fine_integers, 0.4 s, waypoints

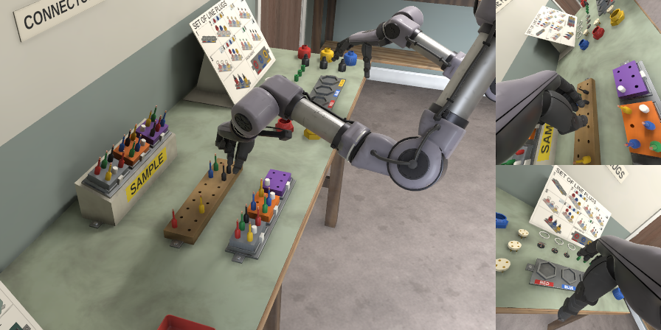R 514 -233 142, 23 0 -97, 97 -10 23, 96, tips 15 -12 123, 26 105 124, 5 106 125, -16 106 122, -40 102 103. L 516 381 110, 17 15 -97, -67 75 0, 15, tips 15 -32 124, 22 -62 125, 5 -63 126, -11 -41 64, -27 -38 57. Base. Camera -78 1185 786, 47 -68 -56, -82 -57 0
51379,-23268,14177,22028,20003,2558,9600,1504,-1206,12306,2592,10543,12444,500,10634,12532,-1610,10619,12174,-3972,10203,10318,51559,38102,11021,-10417,27340,1127,1527,1506,-3183,12404,2175,-6163,12523,500,-6258,12558,-1143,-4094,6370,-2724,-3838,5748,0,0,0

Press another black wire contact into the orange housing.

51384,-23276,14166,22034,20018,2570,9600,1499,-1201,12307,2591,10539,12445,500,10631,12533,-1610,10615,12175,-3972,10200,10320,58101,31526,10127,-13552,26149,1389,1559,1519,-3157,12410,2151,-6182,12531,500,-6255,12561,-1143,-3994,6571,-2724,-3738,5948,1,-5,0
